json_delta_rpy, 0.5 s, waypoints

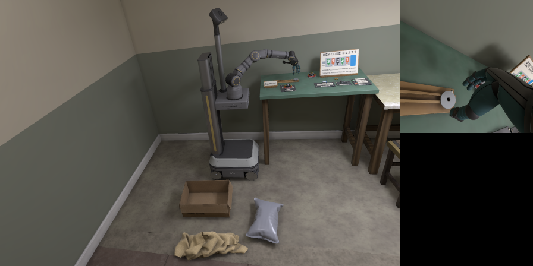R 594 287 79, 0 -1 -100, 59 81 -1, 50, tips 13 8 104, 20 71 106, 5 71 105. Base. Camera 341 -2062 948, -26 81 -52, 96 21 -16

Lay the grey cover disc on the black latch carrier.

{"arm": {"position": {"x": 3.7, "y": 6.9, "z": -57.4}, "rotation": {"roll": 0.4, "pitch": 0.0, "yaw": 7.5}, "grip": 0.63, "thumb": {"thumb_x": 0.1, "thumb_y": -0.3, "thumb_z": 0.0}, "index": {"index_x": 0.0, "index_y": -0.2, "index_z": 0.0}, "middle": {"middle_x": 0.0, "middle_y": 0.2, "middle_z": 0.0}}, "base": {"forward": -0.1, "left": 0.1, "turn_left": 0.0}}
